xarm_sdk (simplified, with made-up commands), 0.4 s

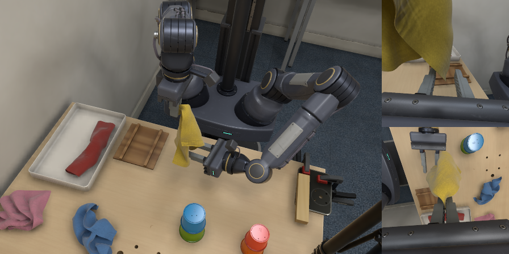R 496 -59 360, 1 0 -100, 100 -5 1, 3. L 445 -23 150, -17 -97 -18, -98 17 1, 34. Base. Camera 1049 124 988, -63 -16 -76, -31 95 6
right.set_servo_cartesian([495.6, -58.8, 359.5, 179.4, -0.1, 87.3])
right.set_gripper_position(23)
left.set_servo_cartesian([445.3, -22.7, 149.7, 178.4, -79.7, -98.4])
left.set_gripper_position(263)
base.move(0.0, 0.0, 0.0)

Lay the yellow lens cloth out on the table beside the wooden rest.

right.set_servo_cartesian([495.7, -58.9, 359.5, 179.3, -0.1, 87.3])
right.set_gripper_position(27)
left.set_servo_cartesian([444.7, -22.8, 150.0, 179.4, -79.7, -99.5])
left.set_gripper_position(170)
base.move(0.0, 0.2, 0.0)
